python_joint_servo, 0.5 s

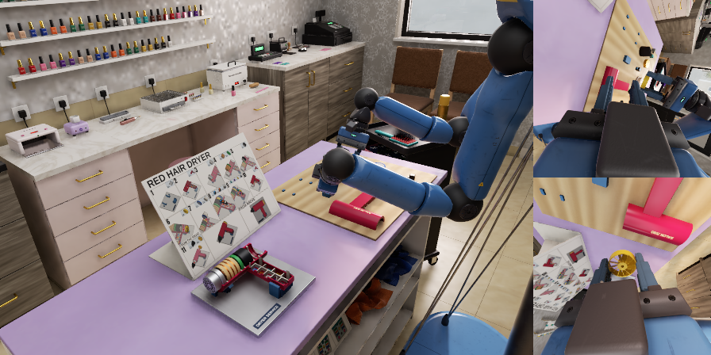R joints -34 23 93 16 -98 105, 500 138 171, 10 40 -91, -90 -35 -25, 46. L joints 38 2 115 54 -105 4, 467 299 196, 50 -60 -62, 13 -66 74, 32. Torso joints 762. Base. Camera -42 1165 730, 57 -68 -46, -78 -63 -4
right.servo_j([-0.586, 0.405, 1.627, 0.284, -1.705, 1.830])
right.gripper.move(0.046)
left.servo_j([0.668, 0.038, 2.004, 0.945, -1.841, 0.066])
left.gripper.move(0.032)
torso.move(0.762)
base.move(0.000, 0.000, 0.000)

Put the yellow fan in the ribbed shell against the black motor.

right.servo_j([-0.605, 0.463, 1.511, 0.289, -1.678, 1.864])
right.gripper.move(0.036)
left.servo_j([0.528, 0.026, 1.748, 1.246, -1.723, -0.061])
